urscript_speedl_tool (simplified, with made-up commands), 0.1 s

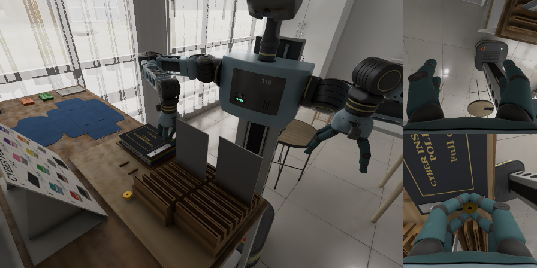R -102 491 700, 0 100 0, 76 0 65, 0, tips 19 -7 131, 19 7 130, -19 7 131, -19 -6 131. L 383 342 445, 0 100 0, -85 0 53, 112, tips 19 66 131, 19 -66 131, -19 -66 131, -19 66 131. Base. Camera 576, 3 55 84, 100 -5 0

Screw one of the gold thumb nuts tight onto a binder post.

right: speedl(in_tool([0.000, 0.000, 0.000, 0.00, 0.00, 2.09]), a=5)
right: rq_move(255)
right: set_thumb([0.000, 0.000, 0.000])
right: set_index([0.000, 0.000, 0.000])
right: set_middle([0.000, 0.000, 0.000])
right: set_ring([0.000, 0.000, 0.000])
left: speedl(in_tool([0.000, 0.000, 0.000, 0.00, 0.00, 0.00]), a=5)
left: rq_move(0)
left: set_thumb([0.000, 0.000, 0.000])
left: set_index([0.000, 0.000, 0.000])
left: set_middle([0.000, 0.000, 0.000])
left: set_ring([0.000, 0.000, 0.000])
set_base([0.000, 0.000, 0.00])
